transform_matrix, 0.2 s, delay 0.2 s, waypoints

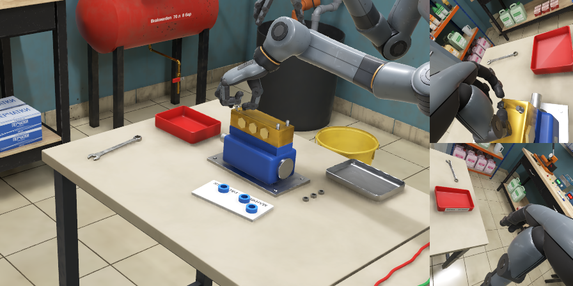R 480 -175 263, 0 0 -100, 100 0 0, 96, tips 17 -13 122, 29 106 123, 6 107 125, -18 107 121. L 590 188 143, -1 0 -100, -100 10 1, 8, tips 17 -29 108, 25 -64 109, 6 -44 74, -13 -41 66. Base. Camera 633 1745 787, 0 -90 -43, -100 -3 5
right matrix: 0.000 1.000 -0.001 0.480 1.000 0.000 0.001 -0.175 0.001 -0.001 -1.000 0.263; gripper: 0.096; thumb: 0.017 -0.013 0.122; index: 0.029 0.106 0.123; middle: 0.006 0.107 0.125; ring: -0.018 0.107 0.121
left matrix: -0.097 -0.995 -0.011 0.590 -0.995 0.097 0.002 0.188 -0.001 0.012 -1.000 0.143; gripper: 0.008; thumb: 0.017 -0.029 0.108; index: 0.025 -0.064 0.109; middle: 0.006 -0.044 0.074; ring: -0.013 -0.041 0.066
base: 0.000 0.000 0.000

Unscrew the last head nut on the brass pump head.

right matrix: 0.000 1.000 -0.001 0.479 1.000 0.000 0.000 -0.175 0.000 -0.001 -1.000 0.263
left matrix: -0.783 -0.622 -0.015 0.592 -0.622 0.783 0.003 0.188 0.010 0.012 -1.000 0.143; gripper: 0.006; thumb: 0.017 -0.032 0.108; index: 0.025 -0.061 0.109
